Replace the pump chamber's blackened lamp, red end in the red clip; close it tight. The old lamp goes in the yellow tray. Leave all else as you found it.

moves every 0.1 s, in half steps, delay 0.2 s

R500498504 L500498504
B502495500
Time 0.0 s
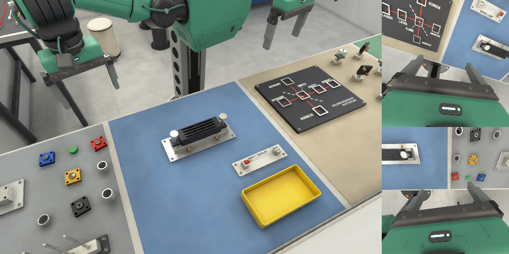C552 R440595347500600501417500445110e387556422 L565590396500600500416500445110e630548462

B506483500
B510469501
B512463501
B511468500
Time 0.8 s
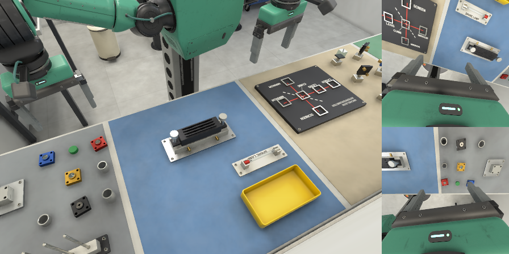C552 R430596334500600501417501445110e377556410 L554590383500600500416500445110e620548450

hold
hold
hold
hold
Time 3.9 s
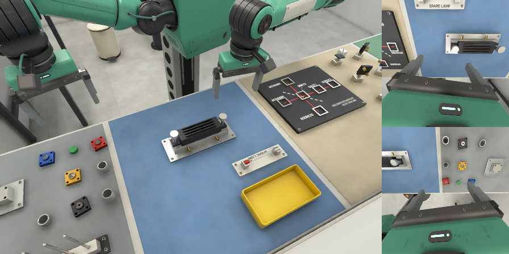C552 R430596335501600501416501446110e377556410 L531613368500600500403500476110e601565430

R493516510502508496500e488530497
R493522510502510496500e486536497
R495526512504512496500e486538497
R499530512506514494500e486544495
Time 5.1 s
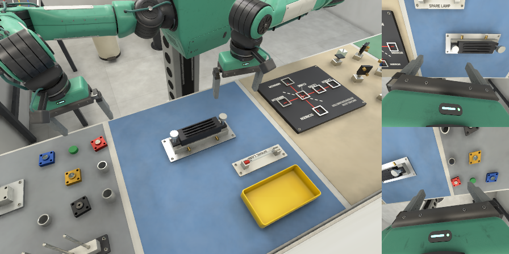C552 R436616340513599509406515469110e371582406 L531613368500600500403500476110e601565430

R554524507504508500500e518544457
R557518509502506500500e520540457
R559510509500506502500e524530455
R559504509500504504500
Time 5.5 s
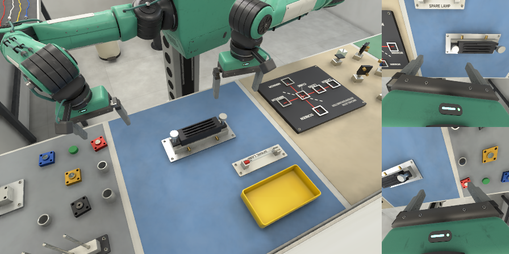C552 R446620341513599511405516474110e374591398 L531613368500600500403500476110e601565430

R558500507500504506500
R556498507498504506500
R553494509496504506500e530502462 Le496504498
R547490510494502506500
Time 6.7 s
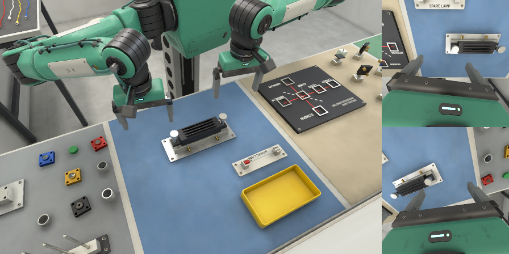C552 R472617344501600501402501481110e390591378 L531613368500600500403500476110e601565430

R504496504498500500500
R502496502
hold
hold
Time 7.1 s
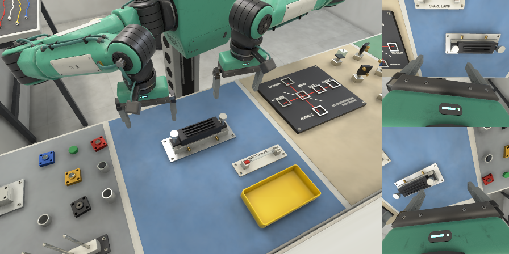C552 R473616344500600500402500481110e390591377 L531613368500600500403500476110e601565430

hold
hold
R500496504
R500496506
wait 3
R518500507500498502485 L488506495500498498483
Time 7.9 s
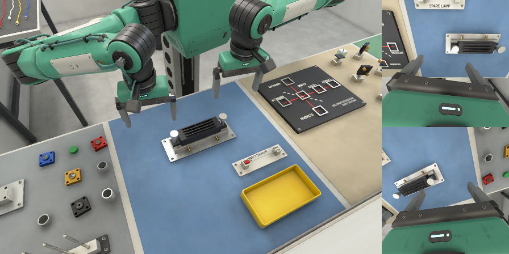C552 R473616345500600500402500481110e390591377 L531613368500600500403500476110e601565430

R537506510500496502464 L477514487500498498464
R549518512500494500500 L473524483500498500500
R547526512500492500470 L477528485500496500480
R543536514498492500500 L481532489
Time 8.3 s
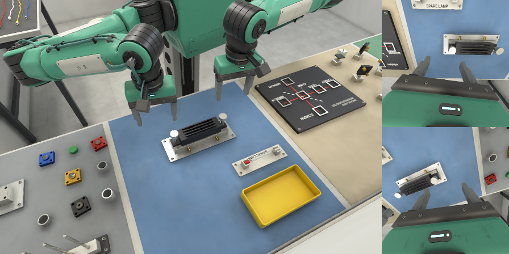C552 R479618346500600500402500479074e394590374 L527617365500600500403500475074e597567428

R535542512498492500489 L484534493498498500486
R524540509500494500500 L488534497500498500500
R514532505500496500500 L492530498500498500500
R508516504 L494518498
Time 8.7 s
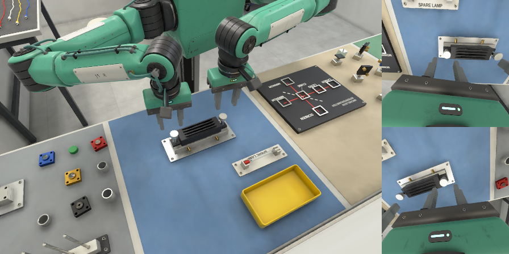C552 R487627348499600500404499473042e398591370 L524625363501600501404501473042e593571425

R502504504 L498506502
hold
hold
R500502502500534500500 L504510502500534500500
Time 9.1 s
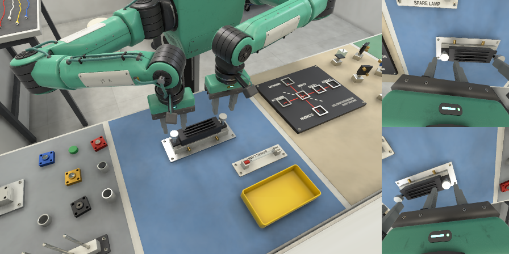C552 R487629348500600500404500473042e399592370 L523626363501600500404501472042e593572425

R498508500500570500497e500494502 L504524504500570500496
R498512500500596500500 L504532504500596502500
R498512500500606500500 L504532504500604502500
R498514502500610500500 L502528504500592500500
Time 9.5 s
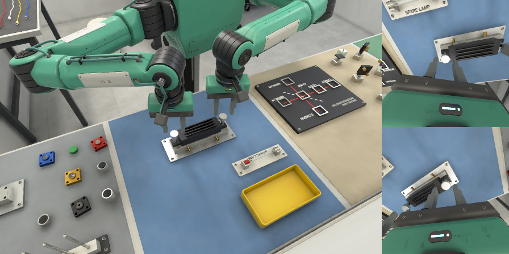C552 R487631347500600500403500524039e398591371 L524632363500600500403500524038e594576424

R498514502500610500500 L500522504500572500500
R498516502500612500500 L500512502500542500500
R500514502500608500497e498498502
R500512504500592500500
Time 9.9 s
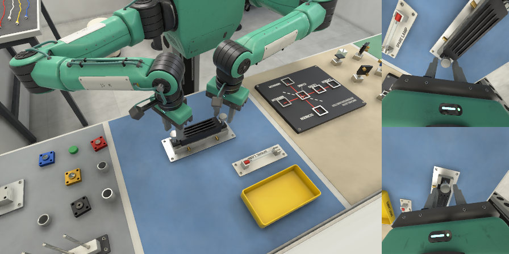C552 R486634347500600500450500586039e397593371 L524636363500600500422500562038e595581424

R500508504500572500500 L500498504
R500504502500542500500
hold
R502498502500502500500
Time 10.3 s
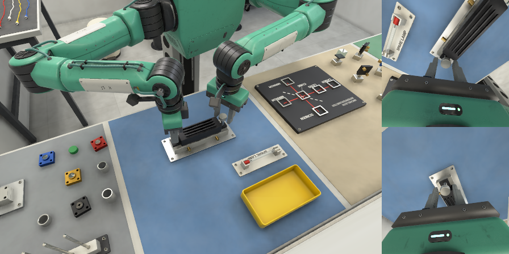C552 R486636347500600501490499600036e397593371 L524636363500600500422500562038e595581424

hold
hold
hold
R500496504500486500485 L500498504498488500483
R500496504498468500500 L500498504498468500500
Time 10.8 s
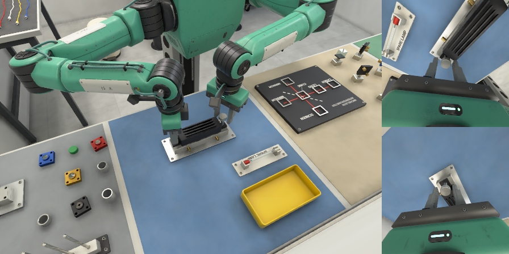C552 R486636347500600501491499600036e397593371 L524636363500600500422500562038e595581424

R500498502498434500500 L502498502500436500500
R500498502500404500500 L502498502500404500500
R500498502500388500500 L502498502500388498500
R500498504500386500500e500496500 L502498502500384498500e492484500
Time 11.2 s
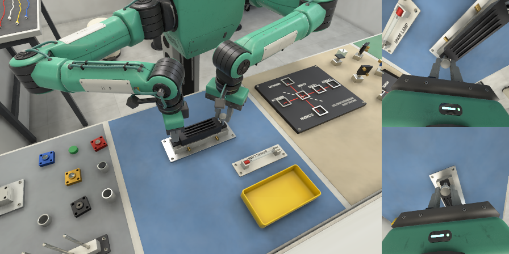C552 R486636347500600500459500591024e397593371 L524636363500600500406500534025e595580424

R500498504500384500500 L502498502500384498500
R500498504500384500500 L504498502498384498500
R500498504500384500500 L504498502498384498500
R500498504500386500500 L504498502500384498500
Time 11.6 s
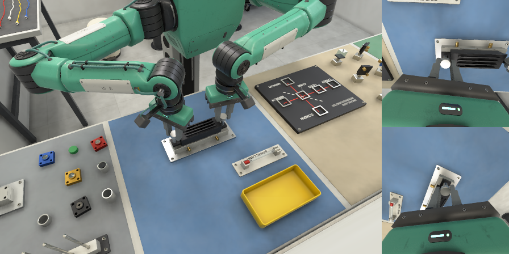C552 R486636347500600500405500532024e397593371 L524636363500600501411500454025e594577424

R500498504500386500500 L504498502500384498500e492476504
R498498504500386498500e500498502 L506498502500386498500
R498498504500386498500 L506498504500386498500
R498498504500386500500 L506498504500384498500
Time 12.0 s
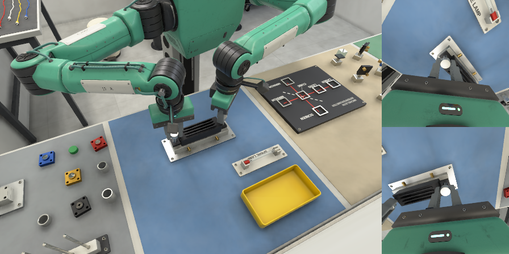C552 R487636347499600500412499452024e397593371 L523636363499600501474500403025e593572425

R498496502498386500500 L506498504500384498500
R498496502498386500500e502500500 L506498504500384498500
R498496502498384500500 L506498506502384498500
R498498502498386500500 L506498506502386498500
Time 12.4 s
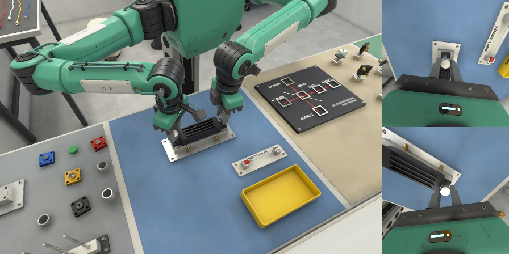C552 R487636347501600500476500403024e397594371 L523636363498600500553501415025e592568426

R498498502498384500500e502500500 L504498506502384498500
R498496502498386500500 L504498506502384498500
R498498502498386500500 L504498506502384498500
R498498502498386500500 L504498506502386498500
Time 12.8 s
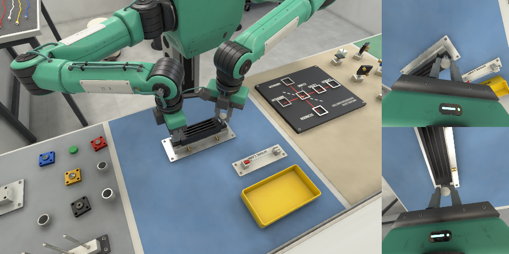C552 R487636347501600500564500423024e397594371 L524636362499600500600501493025e590563427

R500496502498386500500e502498500 L504498506500386498500e476468507
R500496502498386500500 L504498506500386498500
R500496502498386500500 L502498506502386498500
R500496502498386498500 L502498506502384498500
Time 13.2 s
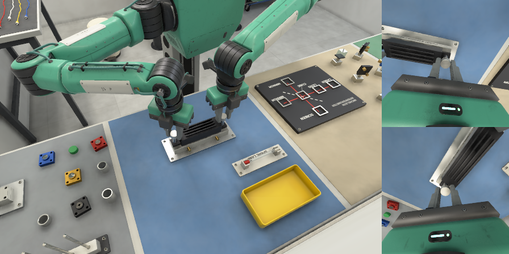C552 R486636347500600501599500485024e397594371 L524636362499600499580501560025e587557429

R500496502500386498500e502498500 L502498506502384498500
R500496502500394498500 L502498504500394498500
R500498502500430500500 L502498504500432498500
L502498504500472498500
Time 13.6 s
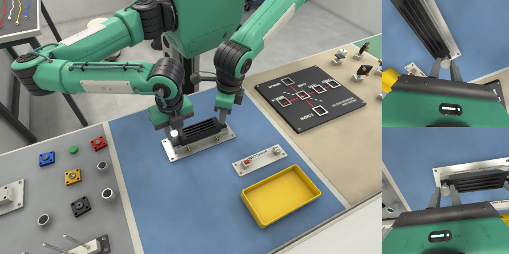C552 R486636347500600501579500562024e397594371 L524636363499600499510501600025e582550430

hold
hold
R500498502500520500510 L502498504500522500510
R500498502500544500507 L502498504500546500507
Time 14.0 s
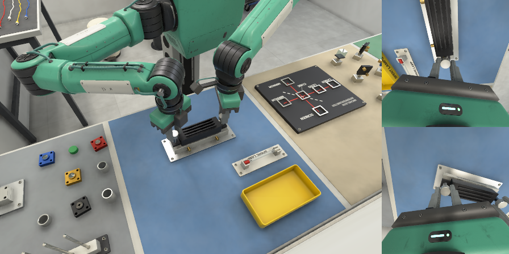C552 R486636347500600501564500577024e397594371 L524636363500600499489501599025e580549431

R500498502500576500500 L502498504500576500500
R500498504500600500500 L500498502500600500500
R500496504500612500500e500494502 L500498502500612500500
R500496502500616500500 L500498502500616500500
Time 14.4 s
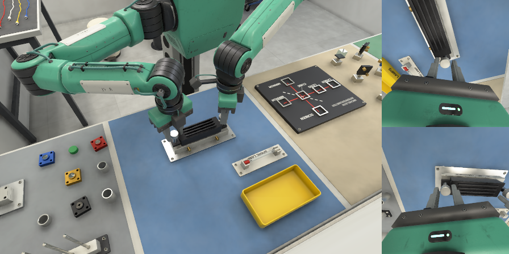C552 R486636347500600501593499537031e397595371 L524636363500600500538501593032e584553429

R502496502500616500500 L500498504500616500500
R502500504500616502500 L500498504500616500500
R500498504500616502500 L500498502500616500500
R500498502500616500500e502496500 L500498502500616500500
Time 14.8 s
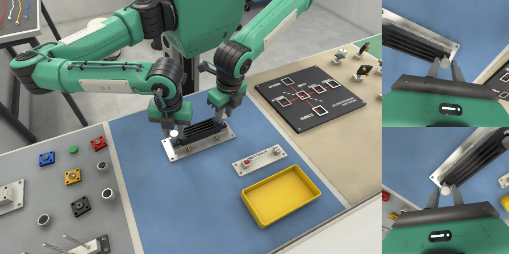C552 R486636347501600500594499466031e397594371 L524636363500600500590500544032e589560428

R500498502500616500500 L500498504500616502500
R500498502500616500500 L500498504500616502500
R500498504500616500500 L500500504500616500500
R500496502500616500500 L500498502500616500500
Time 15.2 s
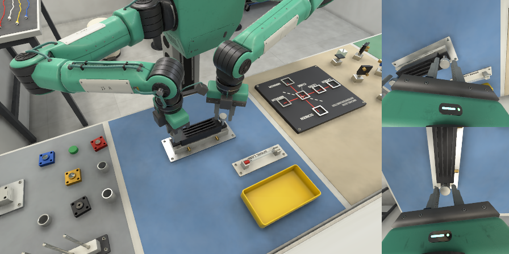C552 R486636347500600500538500407031e397594371 L524636363499600500593501463032e592566426

R500498502502616500500e504494498 L500498502500616500500e500520496
R502498502502618500500 L500498502500616500500
R502496504500616500500 L500498504500614500500
R500498504500616502500 L500498504500616500500
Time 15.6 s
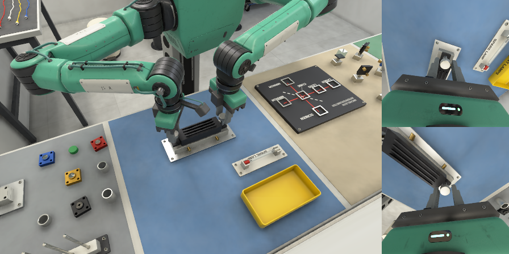C552 R486636347500600500447500415031e397593371 L524636363500600500524500403032e593571425

R500498502500616502500 L500498502500616500500
R500498502500616500500e500498500 L500498502502616500500
R500498504500616500500 L500498502502616500500
R500496504500616500500 L500498504500618500500
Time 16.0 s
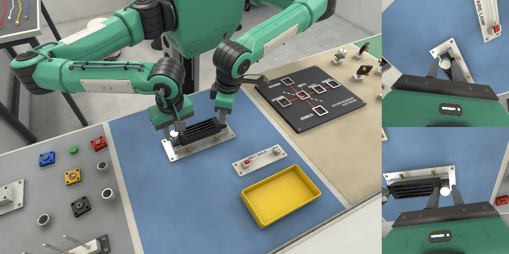C552 R486636347499600500404499472031e397593371 L524636363500600500454500411032e594575424

R500498504500616500500 L502498504500618502500
R500498502500616500500e502496500 L502498502500616502500
R500498502500616500500 L500498502500616500500
R500496502500610500500 L500498504500608500500
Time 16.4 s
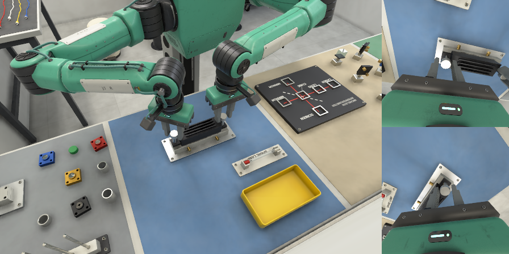C552 R486636347499600500415499552031e397593371 L524636363500600500403500475032e595579424

R500498504500572500500 L500498504500570500500
L500498502500528500500
hold
hold
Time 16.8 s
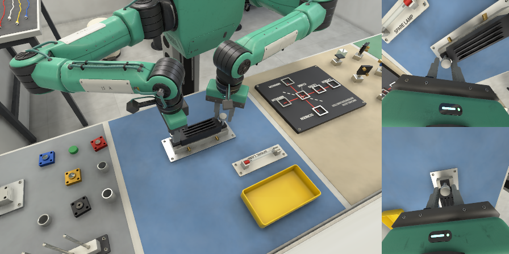C552 R486636347500600501462499593031e397593371 L524636363500600500407500537032e595580424

R500498502500480500489 L500498504500480500489
R500498502500456500500 L500498504500454500500
R500498504500424500500e500496500 L502498502500424498500
R500498504500400500500 L502498502500400498500
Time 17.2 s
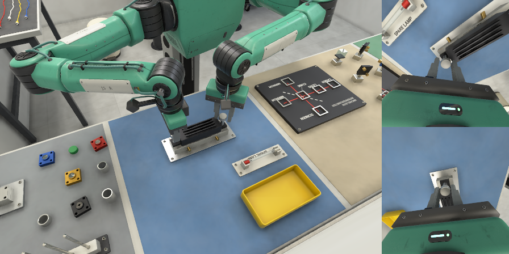C552 R486636347500600501453499588025e397593371 L524636363500600500404500528025e595580424

R500498504500386500500 L502498502498386498500e494482502
R500498504500384500500 L504498502498382498500
R500498504500384500500 L504498502498382498500
R500498504500382500500 L504498502500382498500
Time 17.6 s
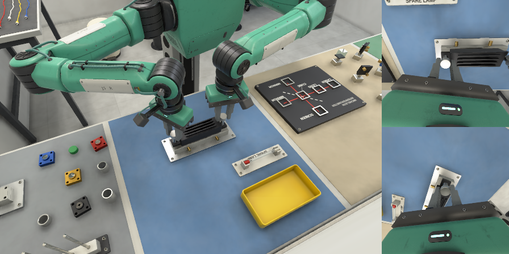C552 R486636347499600500407499537024e397593371 L524636363500600500409500459025e594577424

R500498504500384498500e500494502 L504498502500384498500
R498498504500384498500 L504498504500384498500
R498498504500384500500 L504498504500384498500
R498498504498384500500 L504498504500382498500e490476502
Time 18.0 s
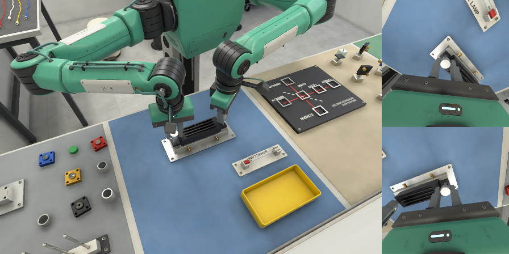C552 R487636347500600500411500455024e397593371 L524636363499600501470500405025e594574425

R498498504498384500500 L504498504500382498500
R498498504500382500500 L504498504500382498500
R498498502500382502500 L504498504500384498500
R498498502500384500500 L504498504500384498500
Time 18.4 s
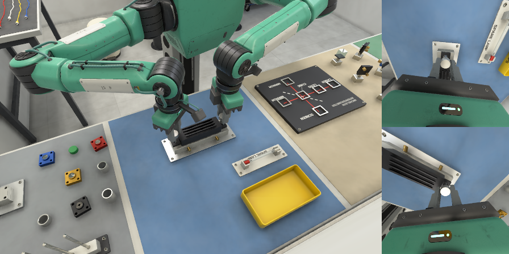C552 R487636347501600499473500404024e397593371 L524636363499600500551501414025e593569425

R498498502498384500500e498498502 L504498506502384498500
R498498502498384500500 L504498506502382498500e482472505
R498498502498384500500 L504498506500382498500
R498498502498384500500 L504498506500382498500
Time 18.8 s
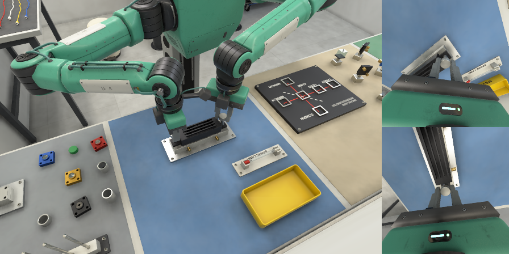C552 R487636347501600500554500416024e397593371 L524636363499600500598501480025e591564427

R498498502498384500500 L502498504500384498500
R500498502498384500500 L502498504502384498500
R500498502498384500500e500498500 L502498504502384498500
R500498502498384498500 L502498504500384498500
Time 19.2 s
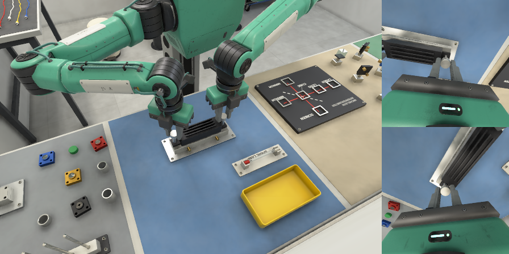C552 R487636347500600501599500484024e397594371 L524636363499600499580501560025e587558428

R500498502500384498500 L502498504500384498500e468468508
R500498502500392500500 L502498504500392498500
R500498502500430500500 L502498504500430498500
L502498504500472500500
